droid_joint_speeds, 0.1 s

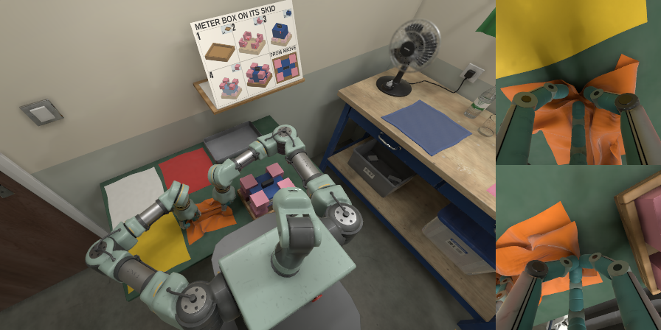R joints 88 14 -99 109 113 -97 -85, 410 -2 45, 0 0 -100, -86 -50 -1, 0, tips 0 -7 145, 8 4 145, -7 0 144. L joints 70 39 -81 115 -143 113 48, 434 161 16, 0 -1 -100, 98 18 0, 20, tips 0 17 147, 20 -12 147, -11 -6 147. Torso joints 324. Base. Camera -52 143 993, 51 -29 -81, -49 -87 0

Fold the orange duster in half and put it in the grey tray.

[0.00, 0.00, 0.00, -0.02, 0.00, 0.00, -0.01, 0.82, 0.000, 0.000, 0.000, 0.000, 0.000, 0.000, 0.000, 0.000, 0.000, 0.00, 0.00, 0.00, -0.01, 0.00, -0.01, -0.01, 0.91, 0.000, -0.033, -0.012, -0.030, 0.021, -0.015, 0.018, 0.008, -0.020, 0.000, 0.000, 0.000, 0.00]
